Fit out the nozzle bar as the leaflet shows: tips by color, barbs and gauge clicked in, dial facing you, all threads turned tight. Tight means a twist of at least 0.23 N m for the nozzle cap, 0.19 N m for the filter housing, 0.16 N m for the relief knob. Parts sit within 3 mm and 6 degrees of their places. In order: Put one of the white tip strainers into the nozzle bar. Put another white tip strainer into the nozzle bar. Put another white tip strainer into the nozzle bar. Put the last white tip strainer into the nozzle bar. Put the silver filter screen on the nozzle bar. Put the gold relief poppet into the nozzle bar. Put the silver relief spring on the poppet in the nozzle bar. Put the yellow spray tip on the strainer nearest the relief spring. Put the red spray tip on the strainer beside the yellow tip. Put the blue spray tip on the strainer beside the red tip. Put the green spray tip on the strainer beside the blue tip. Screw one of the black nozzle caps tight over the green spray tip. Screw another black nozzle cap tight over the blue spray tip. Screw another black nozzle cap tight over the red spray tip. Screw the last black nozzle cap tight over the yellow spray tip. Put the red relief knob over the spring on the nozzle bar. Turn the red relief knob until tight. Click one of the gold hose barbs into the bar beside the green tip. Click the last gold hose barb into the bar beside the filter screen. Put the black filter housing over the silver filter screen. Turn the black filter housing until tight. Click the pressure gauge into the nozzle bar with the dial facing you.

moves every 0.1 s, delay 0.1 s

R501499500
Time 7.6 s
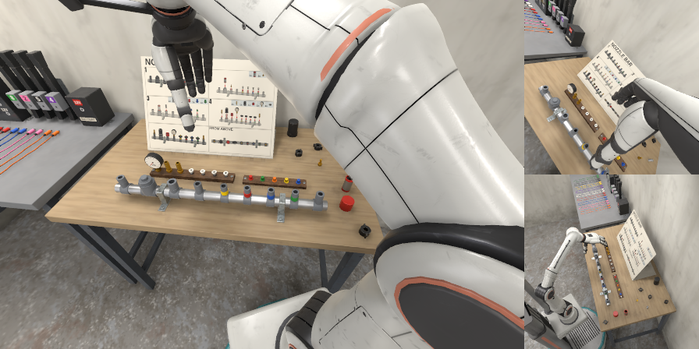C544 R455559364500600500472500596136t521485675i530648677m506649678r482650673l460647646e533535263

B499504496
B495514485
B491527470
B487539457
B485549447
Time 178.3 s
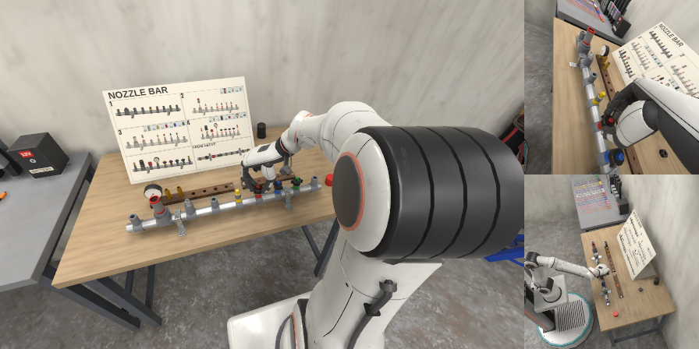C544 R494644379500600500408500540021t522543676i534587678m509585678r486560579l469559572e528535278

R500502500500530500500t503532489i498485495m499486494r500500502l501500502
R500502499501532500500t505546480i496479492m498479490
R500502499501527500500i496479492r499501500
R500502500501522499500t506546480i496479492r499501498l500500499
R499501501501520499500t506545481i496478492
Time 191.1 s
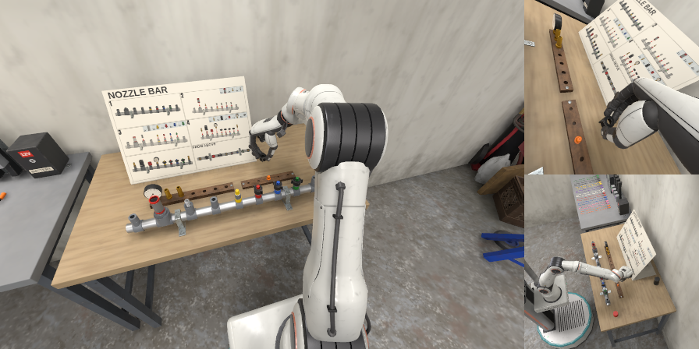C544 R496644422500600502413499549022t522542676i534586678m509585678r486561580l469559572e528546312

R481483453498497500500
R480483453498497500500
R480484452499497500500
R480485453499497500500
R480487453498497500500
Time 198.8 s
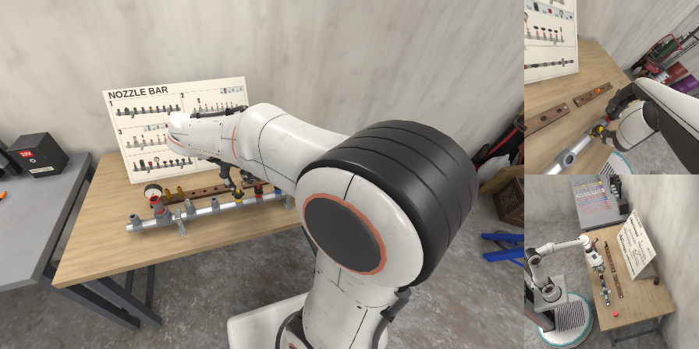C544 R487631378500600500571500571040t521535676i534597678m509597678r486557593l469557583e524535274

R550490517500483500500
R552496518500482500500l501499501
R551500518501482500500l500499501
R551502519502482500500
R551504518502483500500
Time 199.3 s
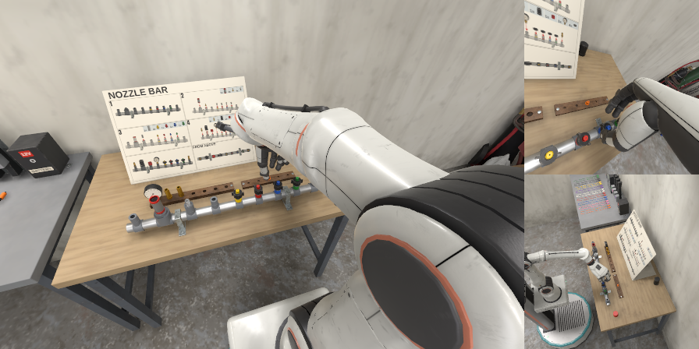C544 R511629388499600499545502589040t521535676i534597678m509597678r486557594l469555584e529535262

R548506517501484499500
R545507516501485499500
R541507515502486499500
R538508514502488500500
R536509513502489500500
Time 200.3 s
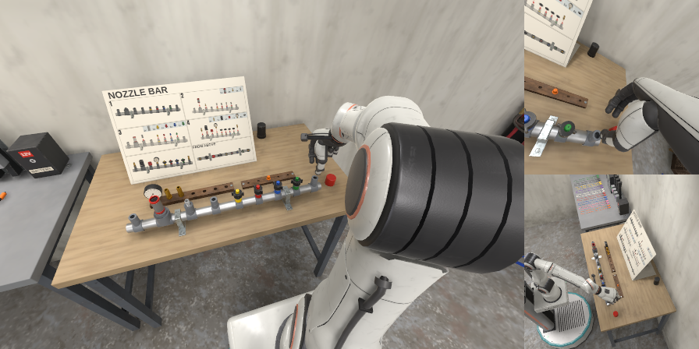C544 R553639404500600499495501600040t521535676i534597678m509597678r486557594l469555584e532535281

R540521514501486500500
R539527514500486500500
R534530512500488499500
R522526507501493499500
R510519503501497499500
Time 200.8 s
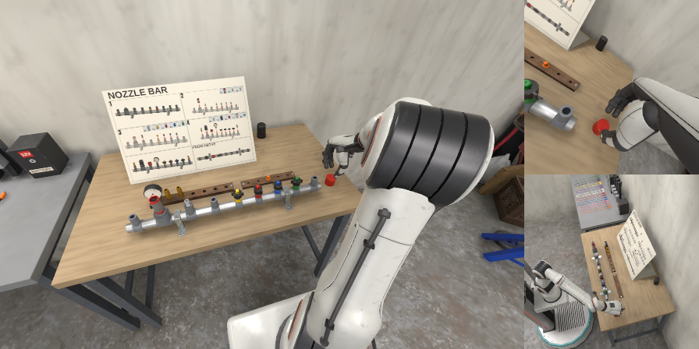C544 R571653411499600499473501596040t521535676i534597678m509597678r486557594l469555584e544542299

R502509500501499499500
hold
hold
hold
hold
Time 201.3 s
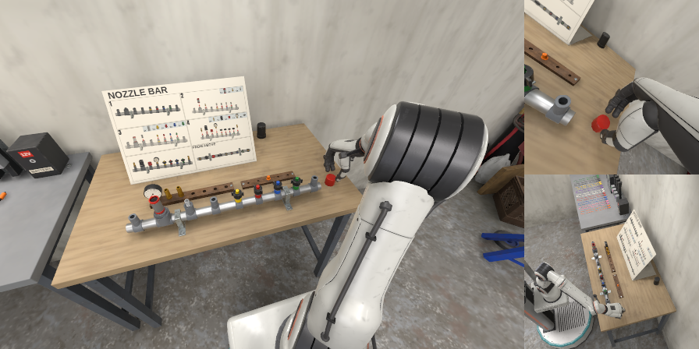C544 R572656411500600500472500596040t521535676i534597678m509597678r486557594l469555584e545542301

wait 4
R499499499
hold
hold
hold
Rt500494500i500507500m500506500
Rt500491500i500509500m500509500
hold
hold
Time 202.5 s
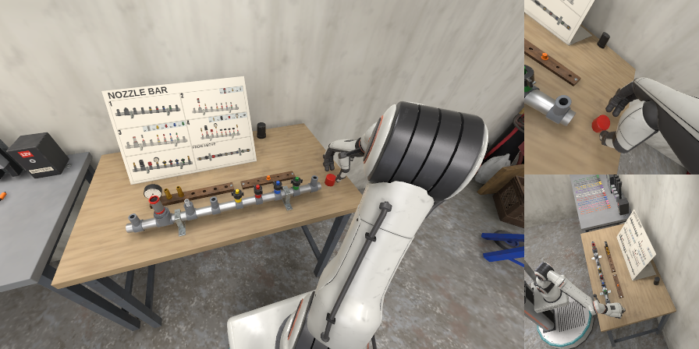C544 R572656411500600500472500596055t521528676i534604678m509605678r486557594l469555584e544542300

hold
hold
R498500499
R495503500
R495507501
R497512500
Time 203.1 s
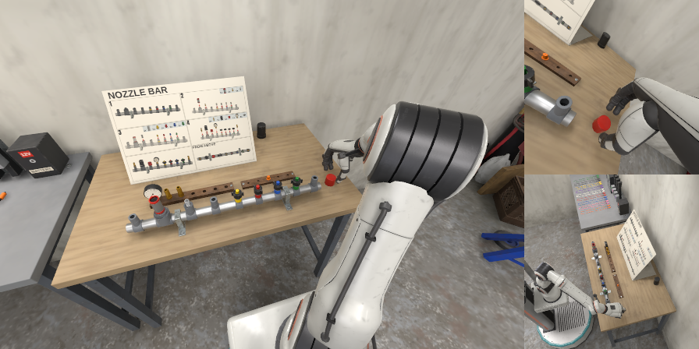C544 R571657411500600500472500596058t521527676i534606678m509606678r486557594l469555584e544543301

R498513499
R499512499
R500507500
hold
R500499499
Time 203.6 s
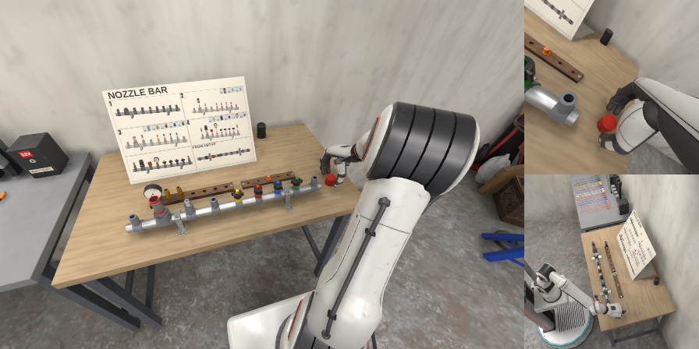C544 R570663411500600500472500596058t521527676i534606678m509606678r486557594l469555584e545544303

hold
hold
Rt500506500i500496500m500495500
hold
Rm500495500
Rt500504500i500497500m500495500
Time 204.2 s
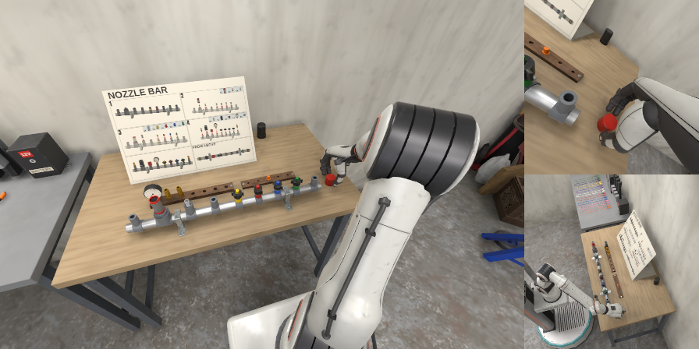C544 R570663411500600500472500596048t521532676i534602678m509601678r486557594l469555584e545544303

Ri500497500m500495500
Rt500503500i500497500m500495500
Rt500503500i500497500m500495500
Rt500504500i500497500m500495500
Rt500504500i500497500m500495500
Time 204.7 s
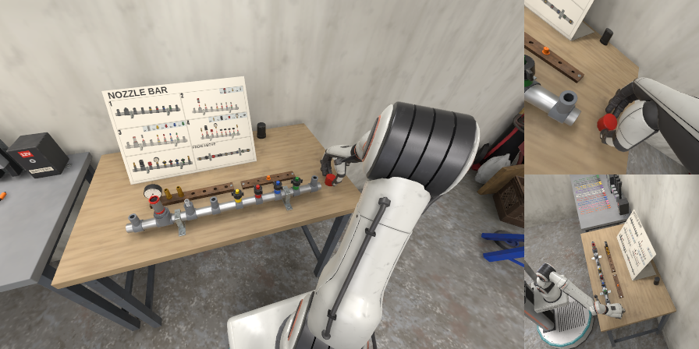C544 R570663411500600500472500596038t521536677i534597678m509594678r486557594l469555584e545544303

Rt500499500i500497501m500501500
Ri500497501
Ri500496500
Ri500494500
Ri500494500
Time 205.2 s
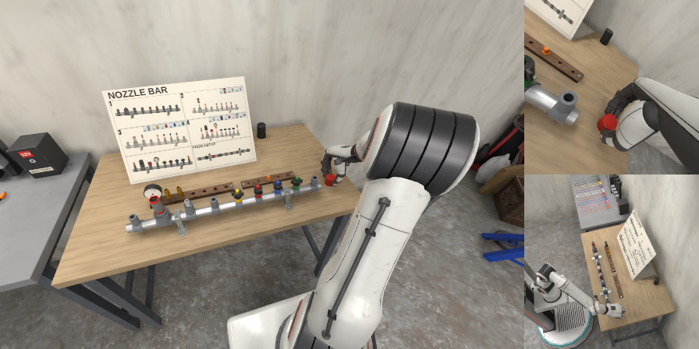C544 R570663411500600500472500596038t521535677i534592678m509595678r486557594l469555584e545544303

Rt500504499i500499499m500498499
Rt501509499i499499499m500496499r500500497l501500498
Rt501511498i499498499m500496499r500500496l501501496
Ri499495499r500500496
R500495499t501509498i499494498m500496498r500500496l501501496
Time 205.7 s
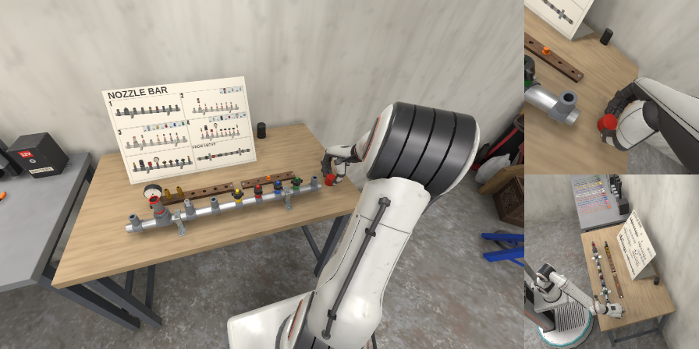C544 R570663411500600500472500596034t521537676i533592678m509594678r486557590l470556581e545544303

R499487499t501510498i499493498m500495498r500500496l501501497
R495474498r500501496l501501497
R488461496500499500500r500501496l500501497
R479455492500498500500t501511498m500495499r500501496l500501497
R470457488500498500500t501513497i499493498r500501496l500501497
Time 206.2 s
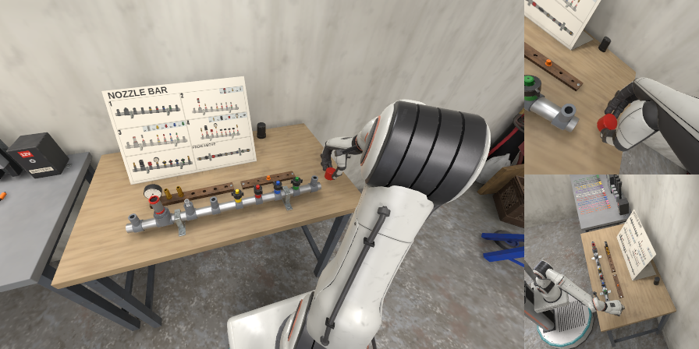C544 R564645409500600501471500596034t521537676i533591678m509593677r486558583l470558575e540540295

R462465486500497500500t501514497i499492498m500494498r499501496l500501497
R457470484499497501500t501515497m500493498r499501497
R454476483499497501500r499502498
R451480482499496501500t502515497
R451485482499496501500
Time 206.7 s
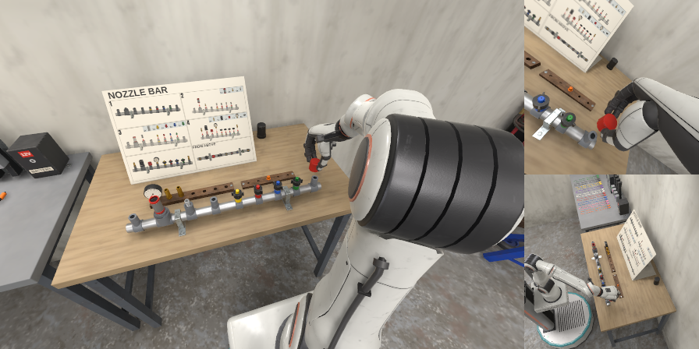C544 R542633401501600501466500594033t521537676i534591678m509593678r485560580l469559573e531535278

R450487482499496501500
R450489481500496501500
R450491481500496501500
R449493481499496501500
R449494482499496501500
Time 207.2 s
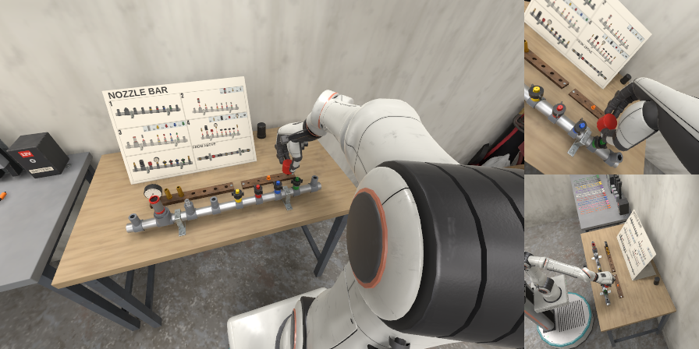C544 R515627391501600500459500591033t521537676i534591678m509593678r485560580l469559573e527535264

R449496482500496501500
R449497481500496501500
R449497481499496501500
R449499481499496501500
R449500481500496502500
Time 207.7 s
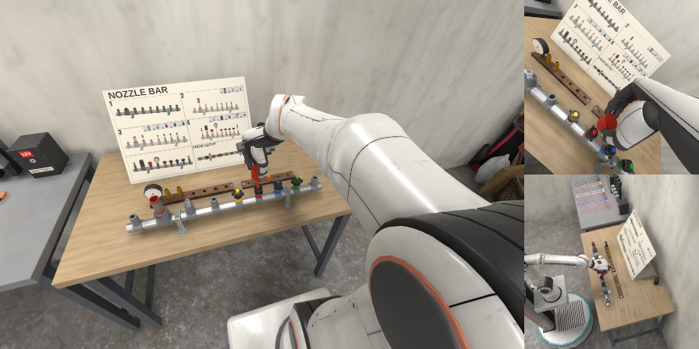C544 R488626381501600500453501588033t521537676i534591678m509593678r485560580l469559573e530535258

R449501481500495502500
R450501482500496501500
R450502482499496501500
R449503481499496501500
R449505481500496502500
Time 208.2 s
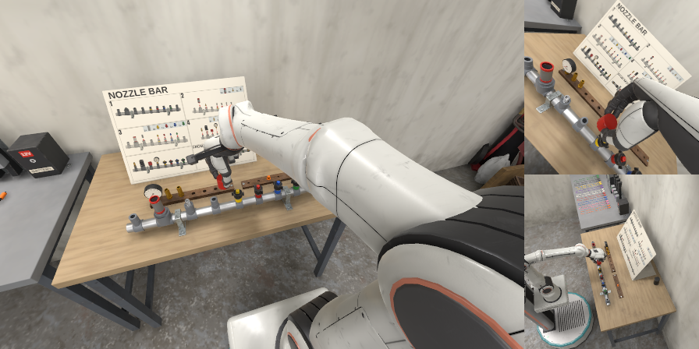C544 R457627370502600500446501584033t521537676i534591678m509593678r485560580l469559573e532535261

R451505482500496502500
R451507482500496501500
R460507485500497501500
R472507489499497502500
R486504494
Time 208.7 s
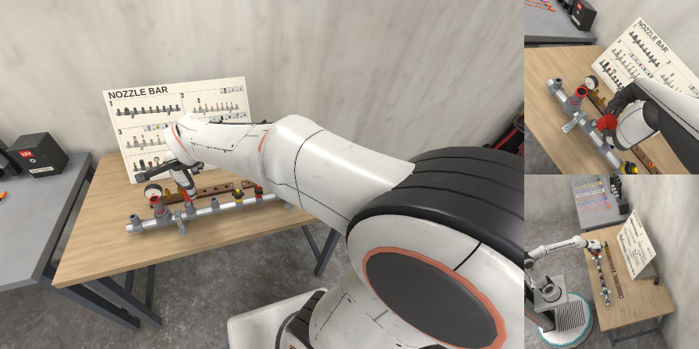C544 R436631362501600500441501581033t521537676i534591678m509593678r485560580l469559573e528534268

hold
R501500500500500501500t502512497i499493498r500501499
Rt502510498i499494499m499495498
hold
hold
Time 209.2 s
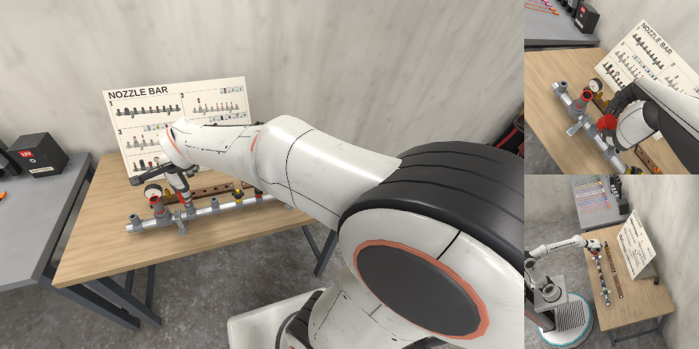C544 R436631362500600500441500581034t522537677i534591678m509593678r486561580l469559572e528534268

R501499500
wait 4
R502500500
hold
R502499500
hold
R501499500
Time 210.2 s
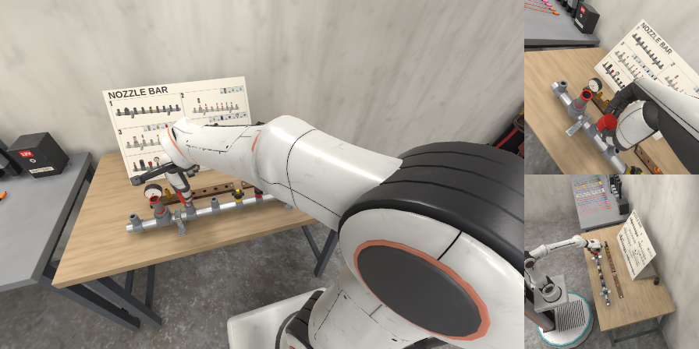C544 R436631362500600500441500581034t522537677i534591678m508593677r486561580l469559572e528534268

R501500500
R500504499
R500510499t500510498
R500514499
R501514500
R501513500
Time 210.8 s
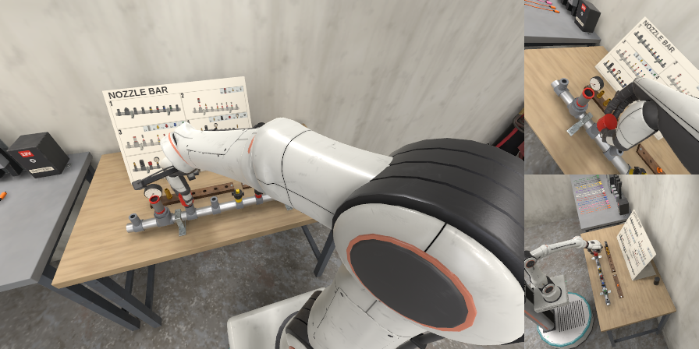C544 R436636362500600500441500581034t521537677i534591678m508593677r486561580l469559572e526534270

R501512500
R501507499
hold
Rt501513497
Rt501514497i499494498m500495499
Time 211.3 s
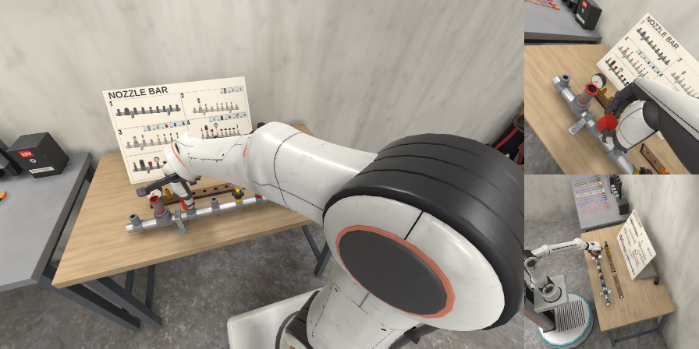C544 R436640362500600500441500581033t521537676i534590678m508592677r486561580l469559572e525535271

R502501500500501500500t501518496i499492497m500493498
R501502500500508500500t502520495i499491497m500492497
R501502500500515500500t502521495i499490497m500491497
R501501500500519500500
R501501500500520500500
R500502500500521499500
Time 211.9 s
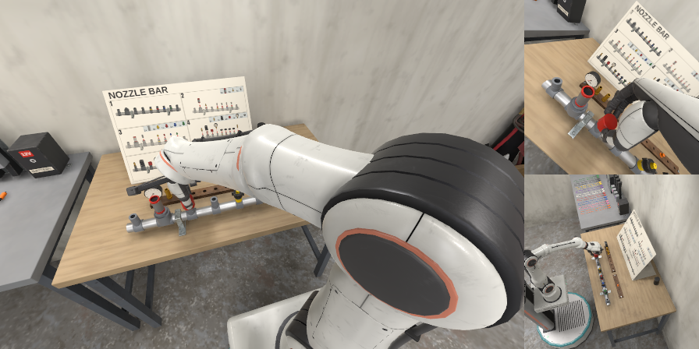C544 R436640362499600500465500594032t520537676i535590678m508592677r486561580l469559572e524535271

R500502500500527499500
R500501501500536499500
R500502501500543499500
R500502501500547499500
R501502502500549499500
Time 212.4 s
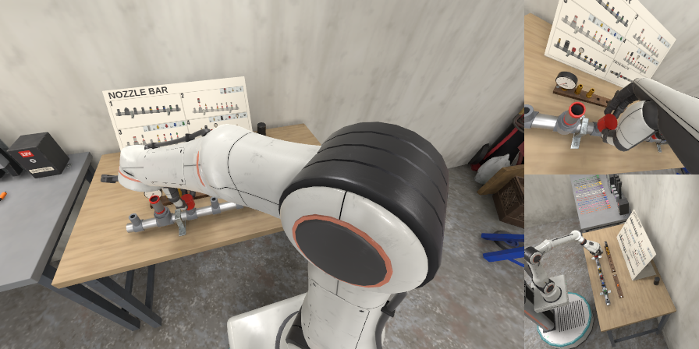C544 R436640362499600500533501594032t519537676i534589678m508592677r486561580l469559572e511537279

R501502502500549499500t505521495i498491498
R501502502500549499500
R501502502500549499500
R501502502499550499500
R502502502499550500500t507521495
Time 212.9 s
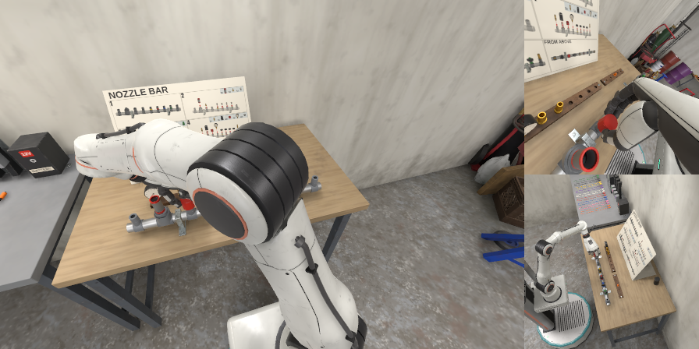C544 R436639363500600501596500529032t519537676i534589678m508592677r486561580l469559572e490547294

R502502502499549500500
R502503502499549500500
R502503502499549500500
R503503502500550500500
R503503502500548501500t507521495i498490497
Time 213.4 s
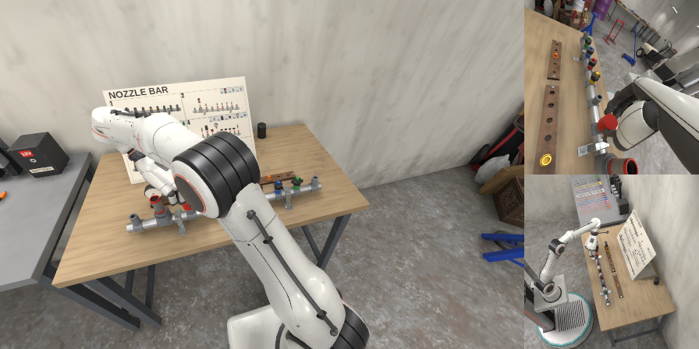C544 R437640362500600501586500448032t519538676i534590678m508592677r486561580l469559572e483559310

R503503502499547501500
R503503502499546501500
R503503502500544501500
R503502502500540501500
R503502502500525501500
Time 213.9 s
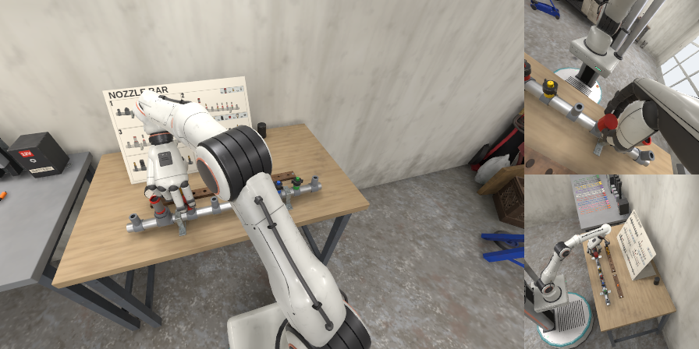C544 R437640362501600500517500401032t520538676i534590678m508592677r486561579l469559572e491558316

hold
hold
R504502502501500501500t507519495i498488496
hold
hold
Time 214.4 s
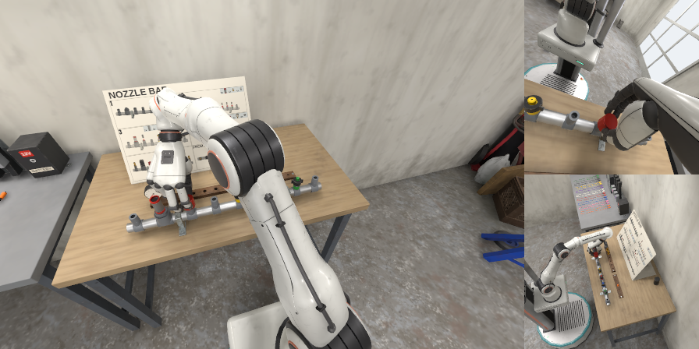C544 R437639362500600500502500400032t520539676i534591678m508593677r486561579l469559572e493557315

Rt505514497i498491498m500492498
Rt501505499i499497499m500497499
R504503502501499500500t500499500i500501500m500501500
Rt500499500m500501500
R503502501500499500500t500498500i500501500m500501500
R502500501500496500500t500497500i500502500m500501500
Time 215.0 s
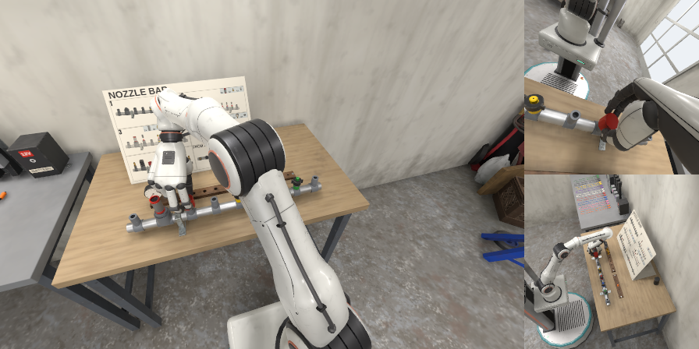C544 R437640362500600500503500400036t520538676i534593678m508596678r486561579l469559572e493557315

R501499500501481500500t500496500i500503500m500502500
R501499499501465500500t500498500i500503500m500501499
R500499499500458499500i500501500
R500499499500455499500t501500500i500503500m501500500r500500504l500498504
R500499499500453499500r500499506
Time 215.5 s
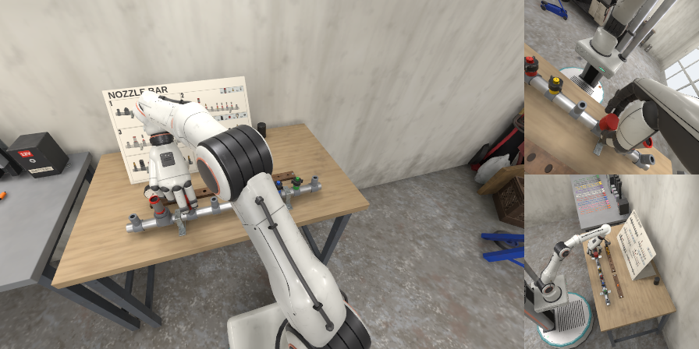C544 R437640362499600500553501415042t520534676i534597678m508598677r486561580l469559573e485560313

R500499498501450498500r501495507l501496505
R500499498501448498500r500498507l501499506
R500498498501446499500r500501505l501499505
R500498499501446499500r499501505l500501504
R500497498501446499500l501500503
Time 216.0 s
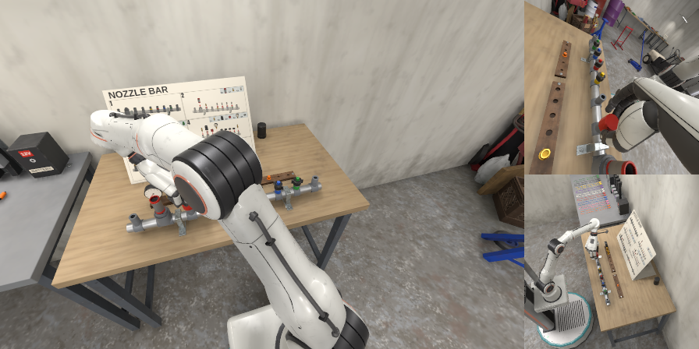C544 R437641362499600500600501496044t521534676i534599678m509598678r486559590l469556582e486551298

R500497498501447499500r500499502
R500498498501447500500
R500498498500446500500
R501497498500447501500t500501501
R501497498501448501500
